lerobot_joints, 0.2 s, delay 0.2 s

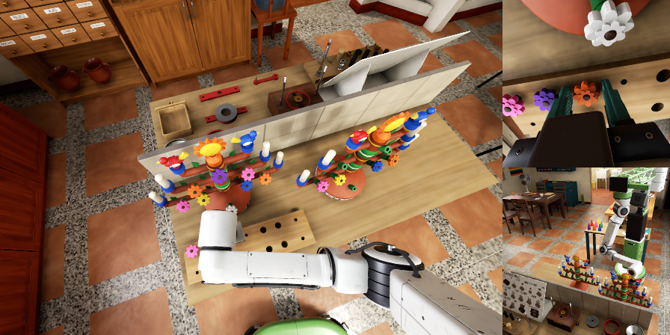R joints 41 25 -120 108 22 -94 71, 577 250 41, 0 0 -100, 20 -98 0, 46. Torso joints 599. Base. Head -6 65. Camera 502 189 717, 42 -4 -91, -10 -99 0
{"j1.pos": 41.4, "j2.pos": 24.9, "j3.pos": -119.8, "j4.pos": 107.6, "j5.pos": 21.5, "j6.pos": -94.2, "j7.pos": 71.3, "grip.pos": 49, "t1.pos": 598.9, "forward.pos": 0.0, "left.pos": 0.0, "turn_left.pos": 0.0, "pan.pos": -5.8, "tilt.pos": 65.2}

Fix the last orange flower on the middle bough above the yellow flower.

{"j1.pos": 41.3, "j2.pos": 24.9, "j3.pos": -119.7, "j4.pos": 107.5, "j5.pos": 21.5, "j6.pos": -94.2, "j7.pos": 71.3, "grip.pos": 31, "t1.pos": 598.9, "forward.pos": 0.0, "left.pos": 0.1, "turn_left.pos": 0.0, "pan.pos": -5.7, "tilt.pos": 65.2}
